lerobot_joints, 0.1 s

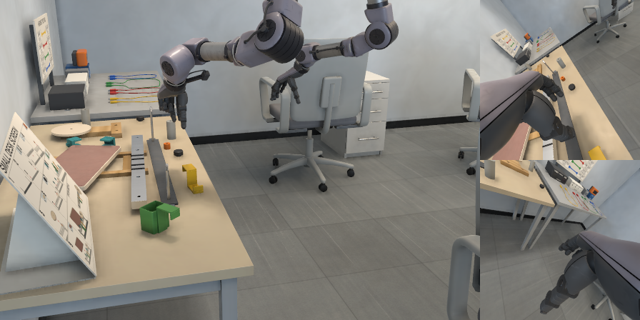R joints -17 10 95 9 -41 1, 370 -330 858, 0 0 -100, 100 0 0, 96, tips 15 -12 123, 26 105 124, 5 106 125, -16 106 122, -40 102 103. L joints -23 31 110 50 -52 -31, 339 337 924, -2 -6 -100, -83 56 -2, 64, tips 15 -7 125, 24 -86 126, 5 -86 125, -11 -40 66, -27 -38 59. Torso joints 657. Base. Camera -692 1440 1336, 56 -76 -34, -81 -59 -1
{"right_j1.pos": -17.1, "right_j2.pos": 9.8, "right_j3.pos": 95.0, "right_j4.pos": 8.8, "right_j5.pos": -40.7, "right_j6.pos": 1.2, "right_grip.pos": 100, "right_thumb_x.pos": 15.0, "right_thumb_y.pos": -12.1, "right_thumb_z.pos": 123.1, "right_index_x.pos": 25.9, "right_index_y.pos": 105.5, "right_index_z.pos": 124.4, "right_middle_x.pos": 5.0, "right_middle_y.pos": 106.4, "right_middle_z.pos": 125.3, "right_ring_x.pos": -16.1, "right_ring_y.pos": 106.2, "right_ring_z.pos": 121.7, "right_little_x.pos": -39.7, "right_little_y.pos": 102.0, "right_little_z.pos": 103.2, "left_j1.pos": -22.8, "left_j2.pos": 31.0, "left_j3.pos": 109.8, "left_j4.pos": 50.3, "left_j5.pos": -51.8, "left_j6.pos": -31.3, "left_grip.pos": 67, "left_thumb_x.pos": 15.3, "left_thumb_y.pos": -6.8, "left_thumb_z.pos": 124.7, "left_index_x.pos": 24.0, "left_index_y.pos": -86.0, "left_index_z.pos": 125.7, "left_middle_x.pos": 5.0, "left_middle_y.pos": -85.9, "left_middle_z.pos": 125.0, "left_ring_x.pos": -11.3, "left_ring_y.pos": -40.0, "left_ring_z.pos": 65.8, "left_little_x.pos": -27.1, "left_little_y.pos": -38.0, "left_little_z.pos": 59.2, "t1.pos": 657.0, "forward.pos": 0.0, "left.pos": 0.0, "turn_left.pos": 0.0}

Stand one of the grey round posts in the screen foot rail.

{"right_j1.pos": -17.1, "right_j2.pos": 9.9, "right_j3.pos": 94.9, "right_j4.pos": 8.9, "right_j5.pos": -40.7, "right_j6.pos": 1.2, "right_grip.pos": 100, "right_thumb_x.pos": 15.0, "right_thumb_y.pos": -12.0, "right_thumb_z.pos": 123.1, "right_index_x.pos": 25.9, "right_index_y.pos": 105.4, "right_index_z.pos": 124.4, "right_middle_x.pos": 5.0, "right_middle_y.pos": 106.3, "right_middle_z.pos": 125.3, "right_ring_x.pos": -16.1, "right_ring_y.pos": 106.2, "right_ring_z.pos": 121.8, "right_little_x.pos": -39.7, "right_little_y.pos": 102.0, "right_little_z.pos": 103.2, "left_j1.pos": -12.5, "left_j2.pos": 20.9, "left_j3.pos": 105.6, "left_j4.pos": 43.2, "left_j5.pos": -61.0, "left_j6.pos": -34.6, "left_grip.pos": 67, "left_thumb_x.pos": 15.4, "left_thumb_y.pos": -6.7, "left_thumb_z.pos": 124.7, "left_index_x.pos": 24.0, "left_index_y.pos": -86.2, "left_index_z.pos": 125.7, "left_middle_x.pos": 5.0, "left_middle_y.pos": -86.0, "left_middle_z.pos": 125.1, "left_ring_x.pos": -11.5, "left_ring_y.pos": -40.5, "left_ring_z.pos": 65.6, "left_little_x.pos": -27.3, "left_little_y.pos": -37.6, "left_little_z.pos": 58.6, "t1.pos": 657.1, "forward.pos": 0.1, "left.pos": 0.0, "turn_left.pos": 0.0}
